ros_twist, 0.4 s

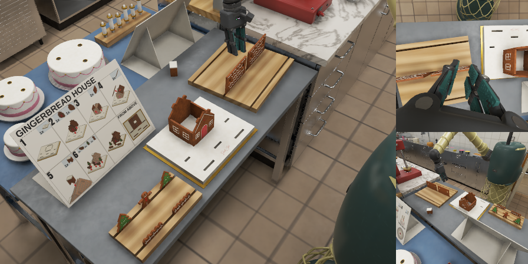R 819 -192 217, -26 5 -96, 19 98 0, 24. Camera 65 692 1082, 48 -44 -76, -68 -73 -1

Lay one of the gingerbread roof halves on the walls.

twist: {linear: {x: 0.020, y: -0.069, z: 0.011}, angular: {x: 0.00, y: -0.02, z: -1.23}}
gripper: {position: 0.024}
